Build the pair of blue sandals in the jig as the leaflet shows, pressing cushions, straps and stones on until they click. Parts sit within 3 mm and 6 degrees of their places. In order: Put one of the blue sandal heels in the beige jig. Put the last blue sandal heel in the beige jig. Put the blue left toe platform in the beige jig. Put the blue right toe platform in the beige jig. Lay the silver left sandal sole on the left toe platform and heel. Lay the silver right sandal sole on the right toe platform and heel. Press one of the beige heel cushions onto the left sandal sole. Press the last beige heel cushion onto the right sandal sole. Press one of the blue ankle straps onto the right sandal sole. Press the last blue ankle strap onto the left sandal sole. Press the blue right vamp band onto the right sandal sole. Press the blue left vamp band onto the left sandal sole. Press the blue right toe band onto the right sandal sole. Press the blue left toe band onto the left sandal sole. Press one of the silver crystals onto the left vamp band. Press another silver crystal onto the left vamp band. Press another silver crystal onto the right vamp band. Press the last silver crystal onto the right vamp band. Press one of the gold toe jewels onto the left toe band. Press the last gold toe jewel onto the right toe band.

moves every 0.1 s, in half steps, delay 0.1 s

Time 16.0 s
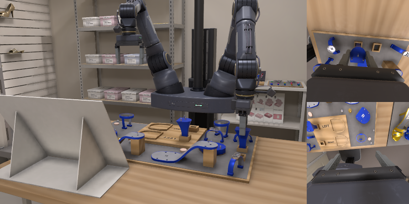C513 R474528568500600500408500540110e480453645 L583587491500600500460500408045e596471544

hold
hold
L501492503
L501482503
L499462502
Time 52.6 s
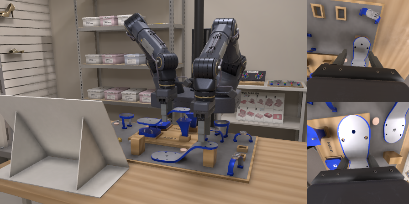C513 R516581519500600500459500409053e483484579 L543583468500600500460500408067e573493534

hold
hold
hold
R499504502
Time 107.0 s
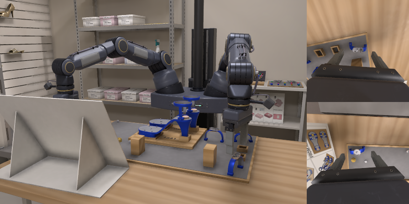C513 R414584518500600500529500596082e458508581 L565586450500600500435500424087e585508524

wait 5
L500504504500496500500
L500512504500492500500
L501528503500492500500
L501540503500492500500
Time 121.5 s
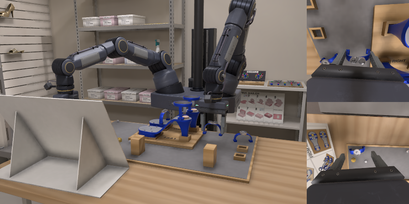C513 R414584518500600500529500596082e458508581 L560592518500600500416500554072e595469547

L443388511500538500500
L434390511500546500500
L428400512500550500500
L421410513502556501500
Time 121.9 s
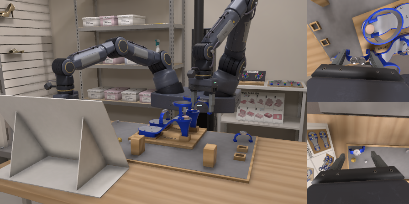C513 R414584518500600500529500596082e458508581 L549569520500600499434500575072e599461556

L411432515502562501500
L404456516500566500500
L401490517500568500500
L407522515500564500500
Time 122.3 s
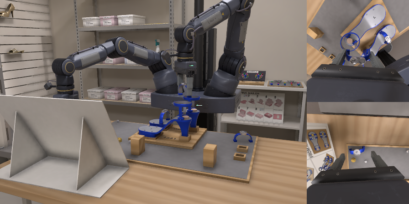C513 R414584518500600500529500596082e458508581 L530554523500600500473500596072e593462555

L415554512500560500500
L426576513499554502500
L435594512499546502500
L446596508499538502500
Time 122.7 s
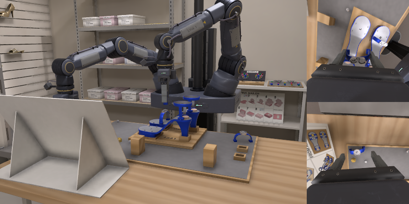C513 R414584518500600500529500596082e458508581 L511564526501600501518499598072e578472548

L461586507499528502500
L475566505499518502500
L492540503499508502500
L500520500
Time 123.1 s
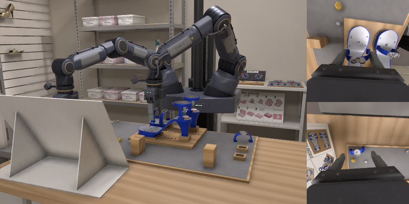C513 R414584518500600500529500596082e458508581 L502582527501600501539499592072e567483543

hold
L502502501
Le503508495
hold
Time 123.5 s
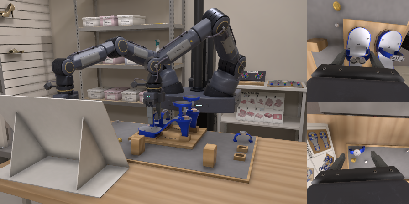C513 R414584518500600500529500596082e458508581 L502585527500600501540500592072e566484543

hold
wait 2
L504498502
hold
hold
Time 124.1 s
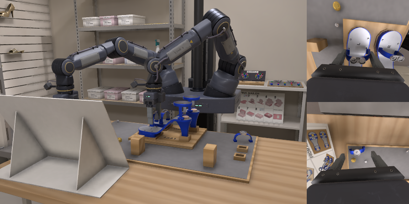C513 R414584518500600500529500596082e458508581 L502585527500600501540500592072e567485542

hold
L503504499
L503510499498502499500
L503516499
L502520501
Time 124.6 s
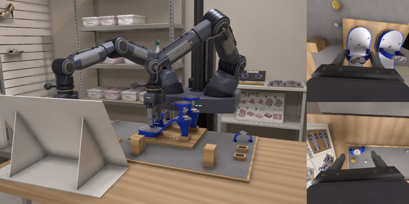C513 R414584518500600500529500596082e458508581 L502586527500600500540500591072e566485542

L502520501
L502516501
L502510501
L502510501
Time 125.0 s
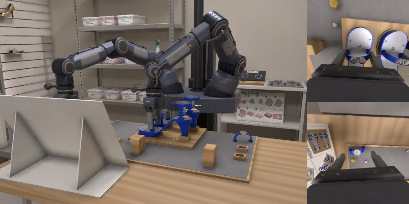C513 R414584518500600500529500596082e458508581 L501590527500600500541500591072e565487541

L502508501
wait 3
L504504502
L504500502
hold
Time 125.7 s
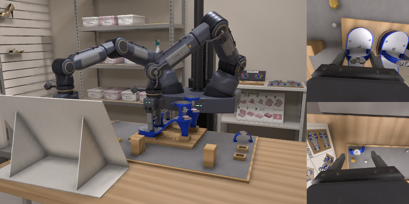C513 R414584518500600500529500596082e458509581 L501591527500600500541500591072e565488541

hold
L504500502500500500514
L504500502500500500507
hold
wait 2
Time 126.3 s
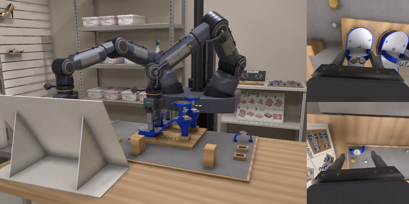C513 R414584518500600500529500596082e458508581 L501591527500600500541500591072e565488541

L502498501
L502496501
L502490501
L502482501
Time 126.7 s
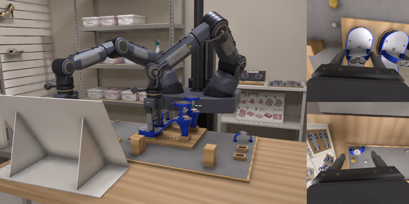C513 R414584518500600500529500596082e458508581 L502591527500600500540500591079e565488541

L502466501
L504452502500500500504
L512434499500494500500
L523424499500486500500
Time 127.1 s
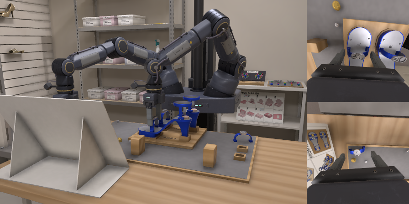C513 R414584518500600500529500596082e458508581 L502585527500600500540500591079e567484542

L542414497500476500500
L559414495500466500500
L577418490500452500500
L590434491500444500500
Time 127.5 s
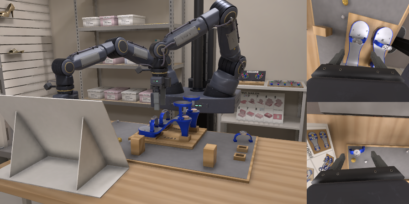C513 R414584518500600500529500596082e458508581 L509567526500600500525500597083e577474547

L600458489500438500500
L608480488500434500500
L613496486500430500500
L612508488502428501500
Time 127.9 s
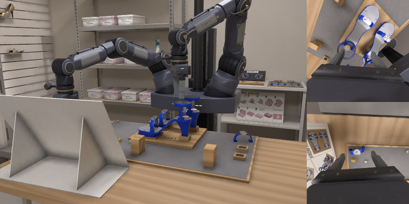C513 R414584518500600500529500596082e458509581 L530558523500600499479501598083e593463555

L612522488502430501500
L612532488500430500500
L610546487501430498500
L610556487501430498500
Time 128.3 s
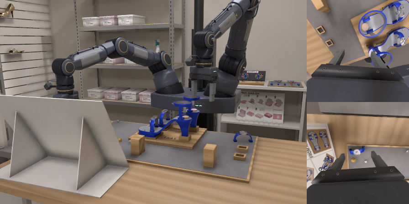C513 R414584518500600500529500596082e458509581 L554562520499600499433500574083e605459561

L610564487500432500500
L608564488500434500500
L598562490500438500500
L588562491500446500500
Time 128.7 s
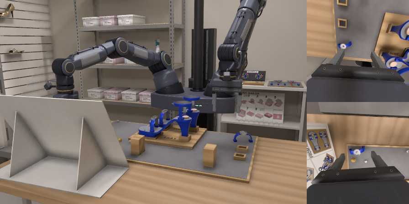C513 R414584518500600500529500596082e458509581 L577575517499600500405500532083e610459560

L564552495500460500500
L542542497500474500500
L523528499498486499500
L508514502
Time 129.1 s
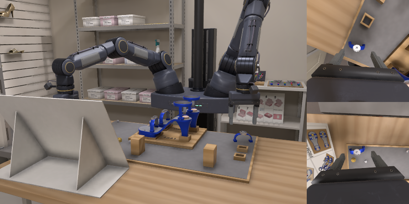C513 R414584518500600500529500596082e458509581 L591587515499600500400499500083e611463554

L501506503
hold
L500498500
hold
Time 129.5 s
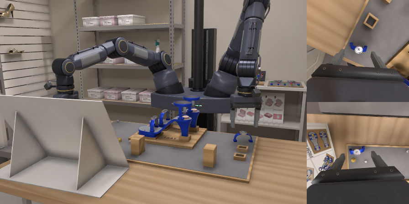C513 R414584518500600500529500596082e458509581 L592589515500600500400500498083e611464553

L500500500
L499506502
L497516501501502498500
L497532501
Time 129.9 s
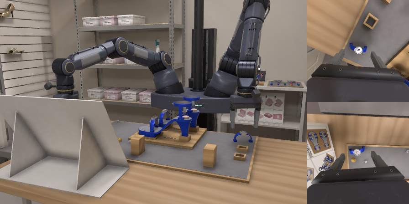C513 R414584518500600500529500596082e458509581 L592590515500600500400500498083e610464553

L498546499500502500500
L499552502
L499548502
L501532503
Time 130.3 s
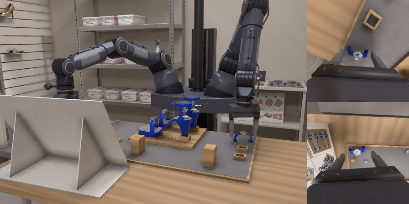C513 R414584518500600500529500596082e458509581 L591600514500600500400500500083e607470546

L502516501
L502506501
hold
hold
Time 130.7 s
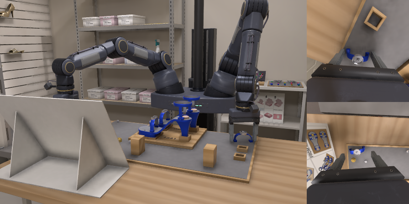C513 R414584518500600500529500596082e458509581 L591603514500600500400500500083e606473542

L499498502500500500480
hold
hold
hold
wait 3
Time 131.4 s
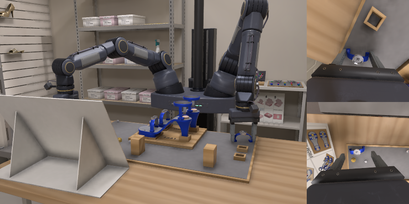C513 R414584518500600500529500596082e458509581 L591603514500600500400500500073e605473542

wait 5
L499492502
L496482503
L489464508500496500500
L477448515500490500500e503468533
L459430524500484500500
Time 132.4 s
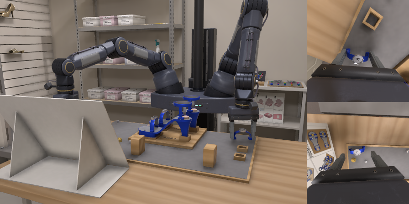C513 R414584518500600500529500596082e458509581 L590600515500600500400500499073e606470545

L441418531500478500500
L429412537500472500500
L421412540500470500500
L418412541502468501500
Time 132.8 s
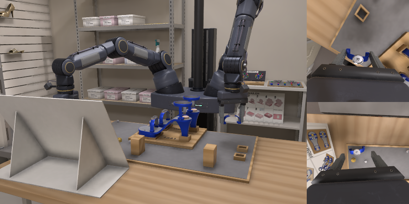C513 R414584518500600500529500596082e458509581 L578583521500600500401500483073e604460558

L420414542502468501500
L417416543500468500500
L414426545500468500500
L405444548502464501500
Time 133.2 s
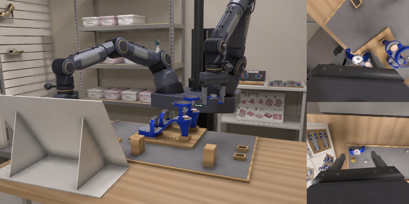C513 R414584518500600500529500596082e458509581 L561565529500600500408500461073e602453571

L402466551502460501500
L394486553500458500500
L395504554499460502500
L399528551499462502500
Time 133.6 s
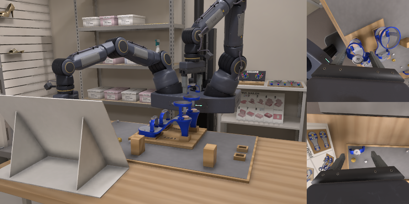C513 R414584518500600500529500596082e458509581 L539557540501600500423501436073e593452575

L405546548499462502500
L412566544499464502500
L420580542499468502500
L432582535501474503500
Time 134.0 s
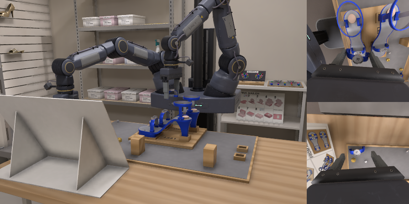C513 R414584518500600500529500596082e458509581 L519566551501600500444500417073e573457577

L445578528501478503500
L466562518499484502500
L480550512499490502500
L494528503
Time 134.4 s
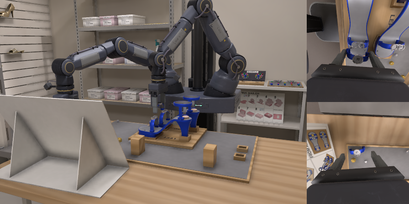C513 R414584518500600500528500596082e458508581 L506582557501600500458500409073e555466579

L500516500
hold
hold
hold
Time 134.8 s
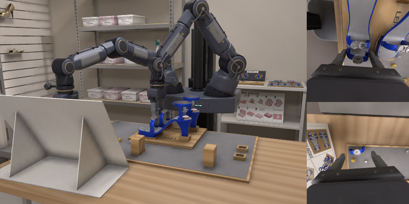C513 R414584518500600500529500596082e458508581 L505587557500600500459500409073e552468578

hold
hold
L504498500
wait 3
L502504501
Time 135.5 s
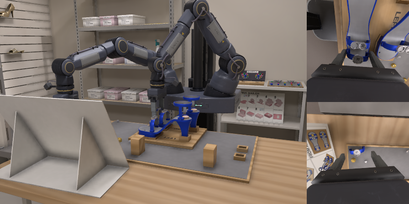C513 R414584518500600500529500596082e458508581 L506587557500600500459500409073e552468578

L502510501
L500516500503500499500
L500522500
L502522501
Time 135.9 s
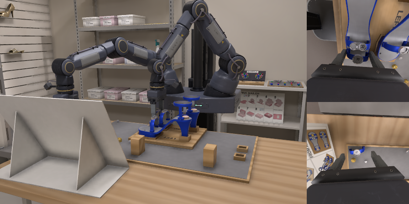C513 R414584518500600500529500596082e458508581 L505589557500600501459501409073e551469577

L502516501
L502512501
L504510502
L504508500
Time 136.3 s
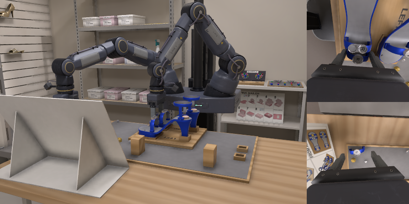C513 R414584518500600500529500596082e458508581 L505593557500600501459501409073e549472576

hold
L504508500
hold
L504504502
L504500502
hold
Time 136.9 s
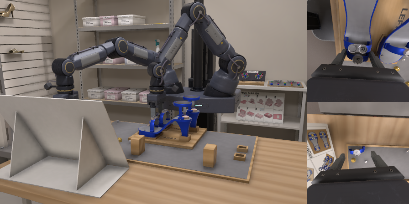C513 R414584518500600500529500596082e458509581 L505593557500600500459500409073e549472577

hold
L502498501500500500500
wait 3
L502498501500500500514
L502498501500500500507
hold
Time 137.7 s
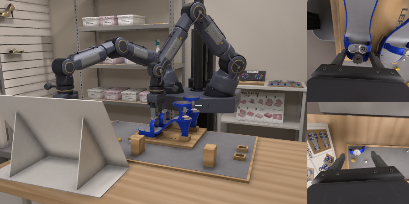C513 R414584518500600500529500596082e458508581 L505593557500600501459501409073e549472577

hold
hold
R504500500 L504494502
R507502499 L506486501
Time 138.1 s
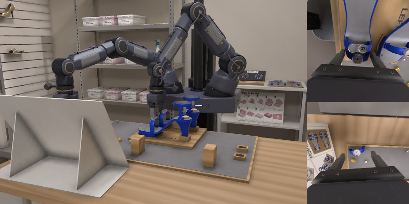C513 R414584518500600500529500596082e458508581 L505592557500600501459501409080e549472577

R511508497 L507470499
R514512494 L510456498500502500530
R515514492 L522438491500508500500
R514512494 L538426484500514500500
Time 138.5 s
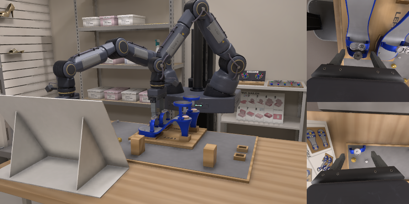C513 R416586516500600500529500596082e459509580 L506585556500600501458501409080e552468578

R511512497 L558416474500520500500
R506510501 L574416466500526500500
L584420460500530500500
L589428458500534500500
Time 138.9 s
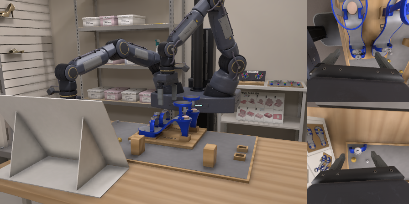C513 R417589516500600500528500596082e459511579 L519568550500600500444500417110e569458577

L598442454500536500500
L606458451500538500500
R502498501 L610476449499540497500
L613488448499542497500
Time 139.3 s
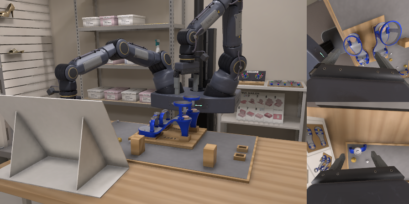C513 R417589516500600500529500596082e459511579 L539557540499600500424500435110e591452576

L616492445500544500500
L616494445500544500500
L613494446498542499500
L609496451498542499500
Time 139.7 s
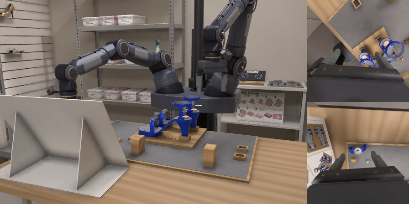C513 R417589516500600500528500596082e459511579 L564555528499600500407500463110e607452575

L592498457498536499500
L573502468498528499500
L545504478499518497500
L523504490501508498500
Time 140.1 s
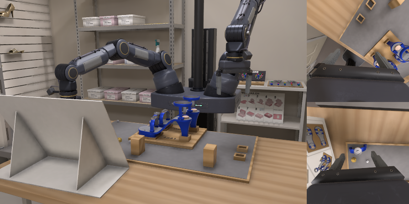C513 R417589516500600500529500596082e459511579 L582556519499600500401499486110e615453576

L508504497500504500500
hold
hold
hold
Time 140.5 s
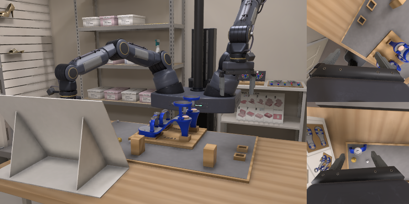C513 R417589516500600500529500596082e459511579 L584556518500600500401500489110e615453575

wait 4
R501506503
R498516504
R498532504 L499498502
R498546504
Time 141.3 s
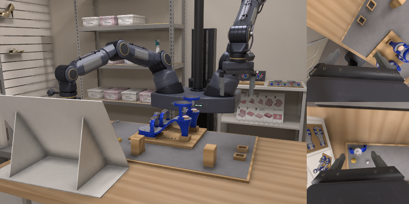C513 R417591516500600500529500596082e459512579 L584556518500600500401500489110e615453575

R501554503
R501546503 L501500503
R501532503500502500500
R501518503
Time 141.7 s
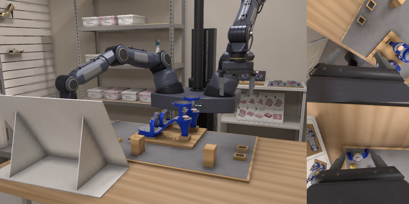C513 R416601516500600500529500596082e458518578 L583556518500600500401500489110e615453575

R502506501
hold
hold
R501498503498500499481
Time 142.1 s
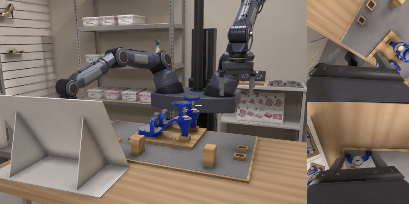C513 R416604516500600500529500596082e458520578 L584556518500600500401500489110e615453575

hold
hold
hold
hold
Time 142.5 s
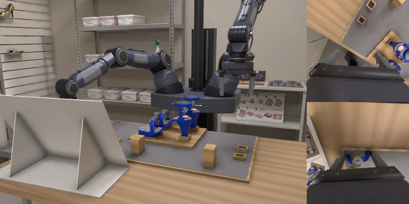C513 R416604516501600500529500596077e458520578 L584556518500600500401500489110e615453575

hold
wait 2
R501490503
R504482502500498500500
R512472504500488500500
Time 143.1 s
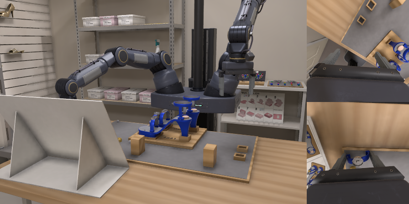C513 R416603516500600500529500596073e458520578 L583556518500600500401500489110e615453575

R523466507500478500500
R536464509500462500500
R548468511500448500500
R558476514502438501500
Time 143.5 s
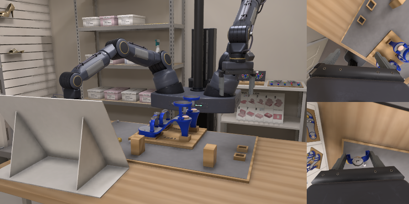C513 R422596517500600500508500600073e459510579 L584556518500600500401500489110e615453575

R564482515500432500500
R564486515500428500500
R564486515500428500500
R564486515500430500500
